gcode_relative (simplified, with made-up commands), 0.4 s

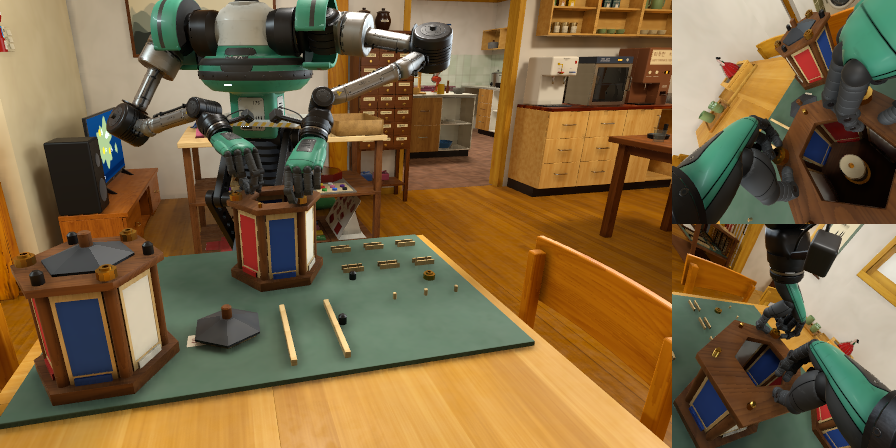R 363 128 212, 14 22 -97, 55 79 26, 14, tips 15 32 124, 24 62 125, 6 62 125, -10 40 66, -21 39 60. L 397 251 196, 0 0 -100, -100 9 0, 19, tips 17 -23 106, 17 -71 108, 6 -43 74, -10 -40 65, -22 -40 58. Base. Camera 1254 513 468, -92 -20 -34, -21 98 0

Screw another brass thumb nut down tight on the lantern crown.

T1 G91 G1 X0.0 Y0.0 Z0.0 A0.0 B0.0 C0.0 S26.1
T2 G91 G1 X-1.5 Y-0.5 Z0.8 A-0.6 B-0.2 C45.6 S18.9
T2 M100 (little) 0.9 0.0 -0.3
